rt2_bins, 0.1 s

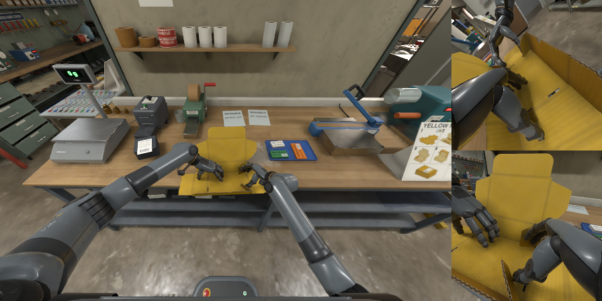R 559 -97 899, 8 58 -81, 98 9 16, 69, tips 16 4 124, 27 88 125, 6 90 125, -16 90 121. L 570 82 877, 2 -2 -100, -1 100 -2, 96, tips 17 10 122, 29 -106 123, 6 -107 124, -18 -107 121. Base. Head 0 46. Camera 126 0 1535, 70 0 -71, 0 -100 0

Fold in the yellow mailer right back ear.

0 128 130 128 128 128 128 71 128 128 128 128 128 128 128 128 128 128 128 128 128 128 128 128 128 128 0 128 128 128 128 128 128 128 128 128 128 128 128 128 128 128 128 128
